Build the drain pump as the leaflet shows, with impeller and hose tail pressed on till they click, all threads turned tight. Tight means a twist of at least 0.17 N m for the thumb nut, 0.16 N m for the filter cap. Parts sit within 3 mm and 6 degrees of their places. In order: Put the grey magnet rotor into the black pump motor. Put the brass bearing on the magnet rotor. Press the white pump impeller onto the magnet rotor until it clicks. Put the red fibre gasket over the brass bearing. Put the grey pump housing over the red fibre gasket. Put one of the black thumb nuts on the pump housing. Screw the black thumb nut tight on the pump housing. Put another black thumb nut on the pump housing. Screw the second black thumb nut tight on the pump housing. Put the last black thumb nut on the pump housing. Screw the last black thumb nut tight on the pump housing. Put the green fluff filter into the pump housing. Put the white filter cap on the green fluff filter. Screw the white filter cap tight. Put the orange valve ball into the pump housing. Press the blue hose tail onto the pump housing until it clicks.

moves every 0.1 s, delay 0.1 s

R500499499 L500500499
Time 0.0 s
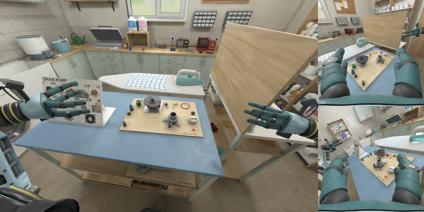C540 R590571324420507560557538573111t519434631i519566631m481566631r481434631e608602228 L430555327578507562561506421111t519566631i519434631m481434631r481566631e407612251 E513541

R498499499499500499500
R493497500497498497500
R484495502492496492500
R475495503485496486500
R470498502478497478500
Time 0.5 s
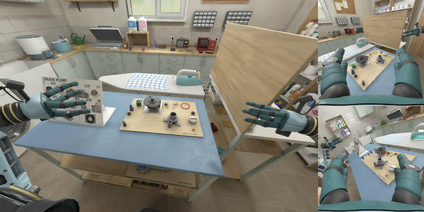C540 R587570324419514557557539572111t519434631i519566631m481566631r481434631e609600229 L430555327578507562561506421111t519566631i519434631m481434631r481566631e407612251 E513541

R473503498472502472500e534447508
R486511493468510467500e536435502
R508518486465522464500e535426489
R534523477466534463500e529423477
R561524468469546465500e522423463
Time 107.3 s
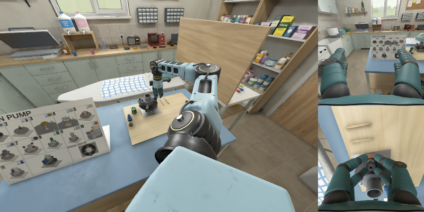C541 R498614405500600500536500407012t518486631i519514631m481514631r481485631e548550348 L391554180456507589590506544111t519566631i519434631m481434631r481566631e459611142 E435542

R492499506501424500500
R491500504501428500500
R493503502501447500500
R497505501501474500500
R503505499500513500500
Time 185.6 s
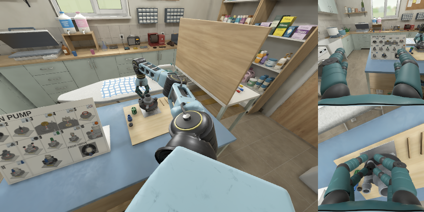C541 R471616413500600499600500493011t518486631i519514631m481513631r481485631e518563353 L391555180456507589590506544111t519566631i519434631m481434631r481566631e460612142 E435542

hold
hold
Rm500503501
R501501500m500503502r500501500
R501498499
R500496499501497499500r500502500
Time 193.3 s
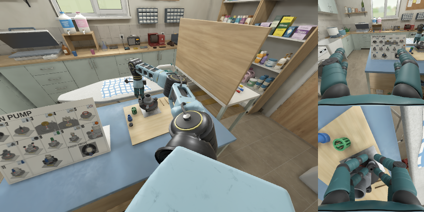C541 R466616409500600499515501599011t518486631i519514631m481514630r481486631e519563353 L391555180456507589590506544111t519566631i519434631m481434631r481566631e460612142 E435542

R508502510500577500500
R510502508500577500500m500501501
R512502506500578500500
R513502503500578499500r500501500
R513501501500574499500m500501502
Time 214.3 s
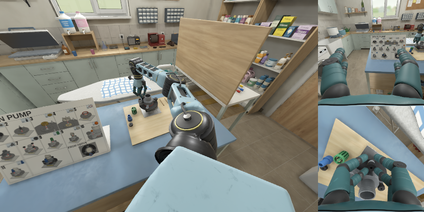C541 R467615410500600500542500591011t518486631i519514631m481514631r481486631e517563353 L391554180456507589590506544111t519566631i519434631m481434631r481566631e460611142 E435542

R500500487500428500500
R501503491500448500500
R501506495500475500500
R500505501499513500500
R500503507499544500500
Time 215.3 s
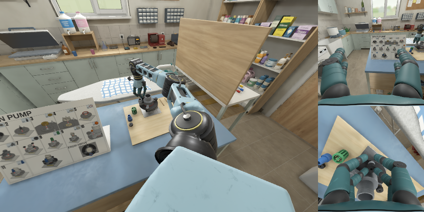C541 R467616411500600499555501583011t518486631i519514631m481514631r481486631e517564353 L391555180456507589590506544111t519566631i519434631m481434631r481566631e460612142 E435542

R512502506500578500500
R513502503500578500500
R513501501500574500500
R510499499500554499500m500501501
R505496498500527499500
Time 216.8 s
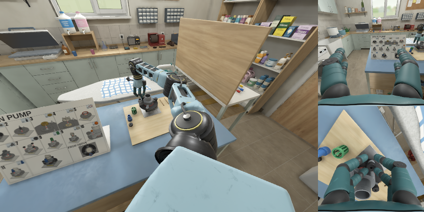C541 R466615409500600500522500598011t518486631i519514631m481514631r481486631e518563353 L391554180456507589590506544111t519566631i519434631m481434631r481566631e460611142 E435542

R501503491499448500500
R501506495499475500500
R500505501499513500500
R499503506500544500500
R501502510500565500500m500501500
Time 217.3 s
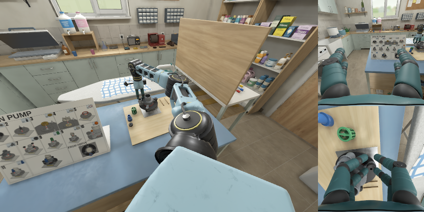C541 R466616407500600500478500598011t518486631i519514631m481514631r481486631e520563353 L391555180456507589590506544111t519566631i519434631m481434631r481566631e460612142 E435542

R503502511500574500500
R507502511500577500500
R509502510500577500500
R511502508500577500500
R512502506500578500500
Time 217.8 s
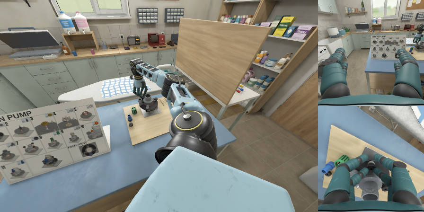C541 R468616411500600499572500570011t518486631i519514631m481514630r481486631e517564353 L391555180456507589590506544111t519566631i519434631m481434631r481566631e460612142 E435542

R513502503500578500500m500501501
R513501501500574500500
R510501500500554500500
Rm500502502r500501500
hold
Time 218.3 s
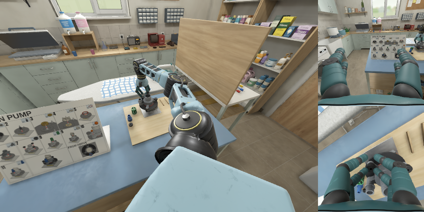C541 R472616413499600499598501482011t518486631i519514631m481513631r481485631e519564353 L391554180456507589590506544111t519566631i519434631m481434631r481566631e460612142 E435542

hold
Rr500501499
Rm500503501
R501500499t500502499i500496499m500497499r500504499
R501497499t500506498i500491497m500491497r500509497
R498495499501488500500t500510496i500485493m500484493r500515494
R495495499501465500500t500510496i500484492m500483492r500517492
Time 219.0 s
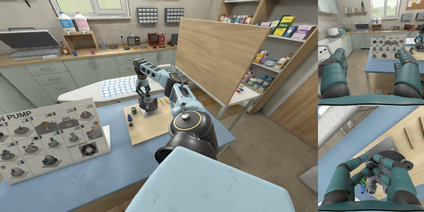C541 R472616413499600499597500477007t518488630i519511630m481511631r481488630e520564353 L391554180456507589590506544111t519566631i519434631m481434631r481566631e460611142 E435542

R491496498501444500500t500496502i500506503m500502501r500500501
R489497496500431500500i500508504m500505502
R489499495500426500500
R490499493500424500500i500504501
R493499491500424501500m500501500r500498500
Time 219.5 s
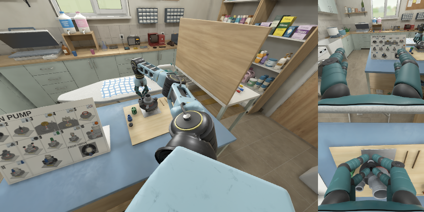C541 R469615412500600500589500546006t518488631i519511631m481511631r481489631e517563353 L391554180456507589590506544111t519566631i519434631m481434631r481566631e460611142 E435542

R495499489500424501500
R498499488500424501500
R499499487500424500500
R501501489500436500500
R501505492500459500500
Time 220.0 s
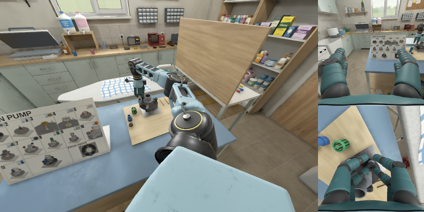C541 R466615408500600500501500600009t518487631i519512631m481512631r481487631e520563353 L391554180456507589590506544111t519566631i519434631m481434631r481566631e460611142 E435542

R501506498499494500500
R500504504499530500500
R500502508500556500500
R502502511500571500500
R504502511500576500500
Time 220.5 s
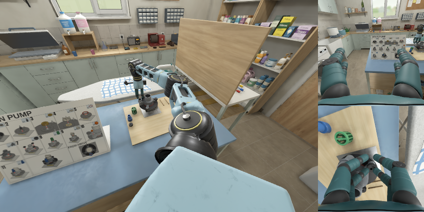C541 R466616408500600500495500600009t518487631i519512631m481512631r481488631e519564353 L391555180456507589590506544111t519566631i519434631m481434631r481566631e460612142 E435542

R507502511500578500500m500501501
R509502509500578500500r500500501
R511502507500578500500
R513502505500578500500
R514502503500577500500
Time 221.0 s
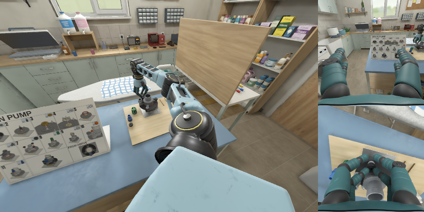C541 R468616412500600499585501553009t518487631i519512631m481512631r481488631e516564353 L391555180456507589590506544111t519566631i519434631m481434631r481566631e460612142 E435542

R512500501500565500500r500499501
R508497500500542499500
R502495500501508499500
R496495500501472500500r500499500
R491496498501446500500
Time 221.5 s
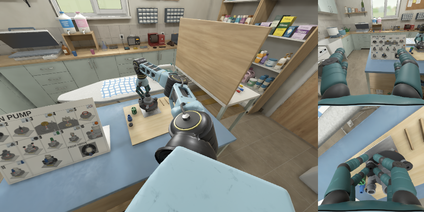C541 R472616413500600499598500480009t518487631i519512631m481513631r481487632e519564353 L391554180456507589590506544111t519566631i519434631m481434631r481566631e460611142 E435542

R490498496500432500500
R490499494500427500500
R491499493500426501500
R492499491500426501500
R494499490500426501500
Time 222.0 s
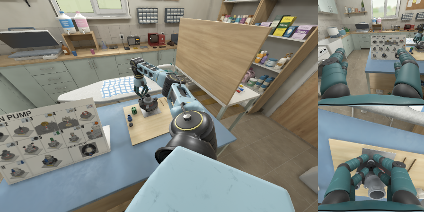C541 R468615411500600500578500563009t518487631i519512631m481513632r481487631e517563353 L391554180456507589590506544111t519566631i519434631m481434631r481566631e460611142 E435542

R496503490500438500500
R497509493500460500500
R497513497500484500500
R497515500500500500500
R498516504499518500500
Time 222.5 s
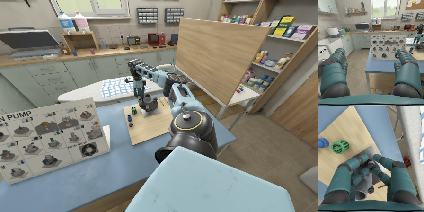C541 R466616409500600500514500599009t518487631i519512631m481513631r481487631e518564353 L391555180456507589590506544111t519566631i519434631m481434631r481566631e460612142 E435542

R500516508499540500500m500499500
R503515512499558501500
R506515514499569501500m500498501r500499501
R509515513500573501500
R512515511500574501500m500498502
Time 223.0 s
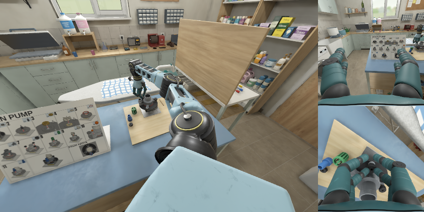C541 R466617412501600500562500579009t518487631i519512631m481514630r481488630e513564354 L390555181456507589590506544111t519566631i519434631m481434631r481566631e459612144 E435542

R511515509500562501500
R508515506500541501500m500498503r500498502
hold
Rr500498503
hold
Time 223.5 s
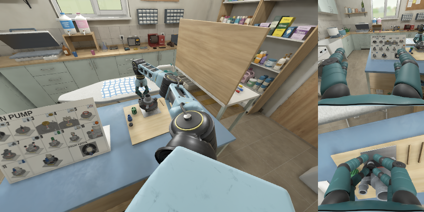C541 R469617415499600499599501517009t518487631i519512631m481511630r481488630e514564354 L391555181456507589590506544111t519566631i519434631m481434631r481566631e459612144 E435542

Rm500501503
R500514502
R500508500m500502503
R501501499
R500497498
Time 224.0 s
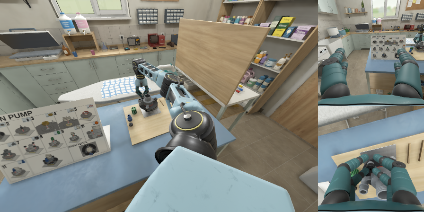C541 R470616414499600499599501515009t518487631i519512631m481511631r481487631e515564354 L391555181456507589590506544111t519566631i519434631m481434631r481566631e459612143 E435542

R500494498501497500500m500503502
R497494496501477500500r500498501
R494495495501454500500m500503500r500500499
R492497493501435501500m500501499
R492500492500431501500m500500498
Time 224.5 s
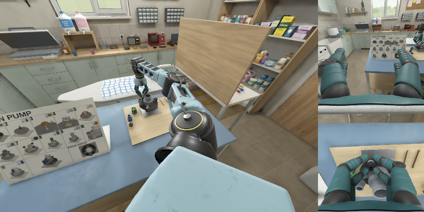C541 R469615412500600500590500544009t518487631i519512631m481513633r481487632e517563353 L391554180456507589590506544111t519566631i519434631m481434631r481566631e460611142 E435542

R494507495500448500500m500499498
R496513498500472500500
R497516500500493500500
R499515502500508500500
R502516506500528500500
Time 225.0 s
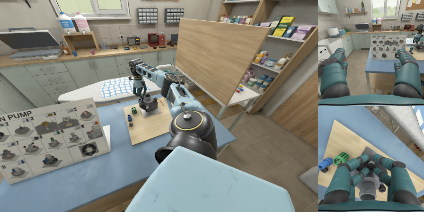C541 R466617411500600500555500584009t518487631i519512631m481513631r481488630e516564354 L391555180456507589590506544111t519566631i519434631m481434631r481566631e459612143 E435542

R506515509500548500500r500499501
R510515511500563500500
R512515509500566500500m500498502
R510515507500550501500r500497502
Rm500499503r500497503
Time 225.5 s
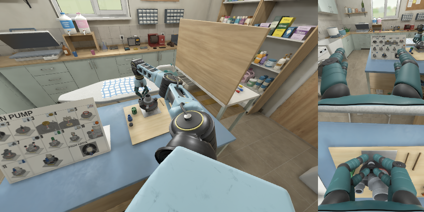C541 R469617414500600499595500531009t518487631i519512631m481513629r481489629e513564354 L391555181456507589590506544111t519566631i519434631m481434631r481566631e460612144 E435542

R503515504501513500500r500497503
hold
Rm500501503r500498503
hold
Rm500502503
R500510502t500488500i500512500m500516503r500484502
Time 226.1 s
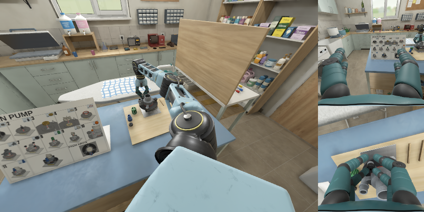C541 R470617415499600499599501515009t518487631i519512631m481511631r481487631e514564354 L391555181456507589590506544111t519566631i519434631m481434631r481566631e459612144 E435542

R500501500i500513500m500519502r500481502
R500494498501496500500i500511500m500522502r500479502
R499489498501487500500t500496500m500524503r500485501
R500480497501483501500m500513501r500499499
R500471497501487501500m500499499r500505499
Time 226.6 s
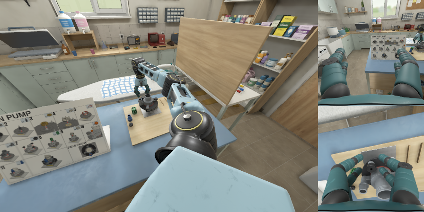C541 R470615412500600499597500523033t518476631i519525631m481531633r481469633e517563352 L391554180456507589590506544111t519566631i519434631m481434631r481566631e460611141 E435542

R500460497501492500500m500493499r500506499
R499449499500495500500m500493499r500504499
R498447490500495500500
R495455474500494500500m500498499
R493475457500493500500
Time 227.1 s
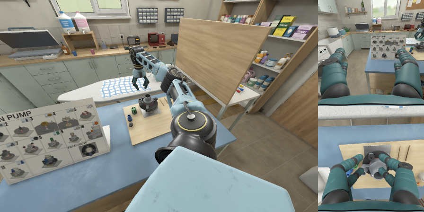C541 R469597411499600500594501534033t518475631i519525631m481526632r481475631e517558353 L391554180456507589590506544111t519566631i519434631m481434631r481566631e460611142 E435542

R492500444500493499500
R490521437499494499500
R489532433498494500500
R489536432498495500500
R489536431498495500500
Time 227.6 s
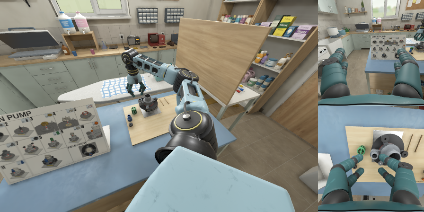C541 R464600389500600502590499543033t518475631i519525631m481525631r481475631e530559353 L391554180456507589590506544111t519566631i519434631m481434631r481566631e460611142 E435542

R489536431498495500500
R488536431498494500500
R489537435498495501500
R490538441498495501500
R493537455498496501500e495505501
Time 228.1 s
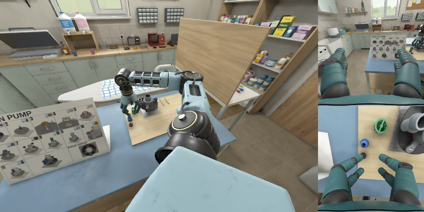C541 R459615362500600502587499550033t518475631i519525631m481525631r481475631e535559352 L391554180456507589590506544111t519566631i519434631m481434631r481566631e460611142 E435542

R496536472498497500500
R499528487
R501518495499499500500
hold
hold
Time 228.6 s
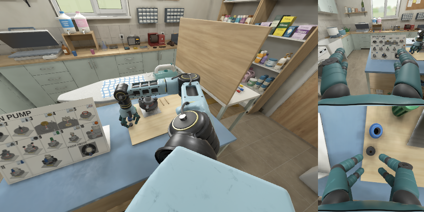C541 R458626353500600500585500553033t518475631i519525631m481525631r481475631e534561352 L391554180456507589590506544111t519566631i519434631m481434631r481566631e460611142 E435542

hold
hold
R500511500
R499522500
R499526500
R500523499
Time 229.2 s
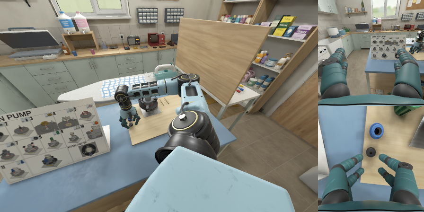C541 R457629353500600500585500553033t518475631i519525631m481525631r481475631e533562352 L391554180456507589590506544111t519566631i519434631m481434631r481566631e459611142 E435542

R501514499
hold
hold
hold
Rt500505500i500495500m500495500r500505500
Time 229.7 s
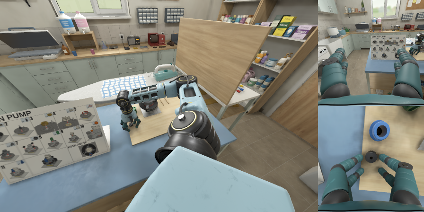C541 R457635353500600500585500553033t518475631i519525631m481525631r481475631e532564352 L391554180456507589590506544111t519566631i519434631m481434631r481566631e459611142 E435542

hold
Rt500505500i500495500r500505500
Rt500505500i500495500m500495500r500505500
Rt500501500i500499500m500499500r500501500
Rt500512495i500482493m500482493r500518493
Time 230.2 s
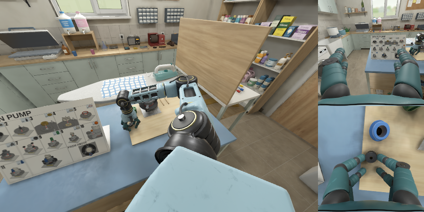C541 R457635353500600500585500553022t518481631i519520631m481519631r481481631e532564352 L391554180456507589590506544111t519566631i519434631m481434631r481566631e459611142 E435542

Rt500522489i500467482m500468483r500532483
Rt500524488i500463479m500467481r500534480
Rt500520491i500467482m500482489r500519489
Rt500516494i500474488m500489495r500512494
Rt500509497i500483493m500497499r500503499
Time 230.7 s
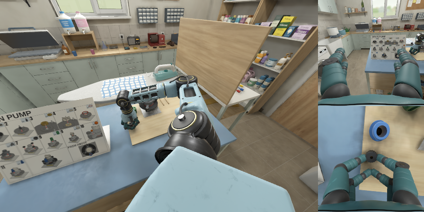C541 R457635353500600500585500553017t518484629i519518630m481505626r481495626e532564352 L391554180456507589590506544111t519566631i519434631m481434631r481566631e459611142 E435542

Rt500506499i500488496m500501501r500499501
Rm500502501r500498501
R501494500i500489497m500502501r500498501
R501483500t500507498i500490497m500502501r500498501
R506473506t500506498i500491497m500502501r500497501
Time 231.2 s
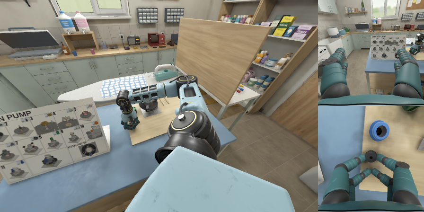C541 R457635353500600500585500553019t518483631i519518631m481508627r481492627e532564352 L391554180456507589590506544111t519566631i519434631m481434631r481566631e460611142 E435542

R517467516t500505498i500491497m500503501
R528464527t500505499
R536462535500501500500i500490497m500501500r500500501
R540461539t500507498i500488496m500497499r500503499
R541461541t500509497i500486495m500495498r500504498
